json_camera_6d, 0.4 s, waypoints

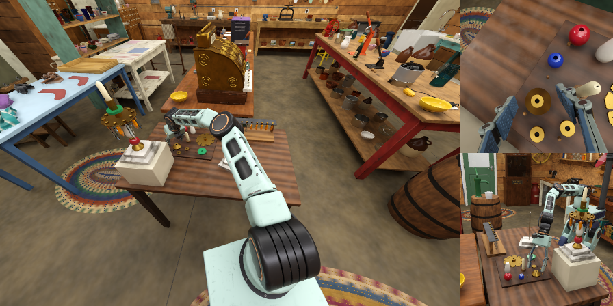R -350 -79 983, -29 34 89, 78 -46 43, 72. Base. Camera 1522, 0 -67 -74
{"arm": {"position": [-0.350, -0.079, 0.983], "rotation": [-0.558, -0.819, 0.132, 0.778, -0.462, 0.427], "gripper": 0.072}, "base": [0.000, 0.000, 0.000]}

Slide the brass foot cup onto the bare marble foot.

{"arm": {"position": [-0.352, -0.056, 1.004], "rotation": [-0.553, -0.822, 0.135, 0.783, -0.457, 0.423], "gripper": 0.072}, "base": [0.000, 0.000, 0.000]}
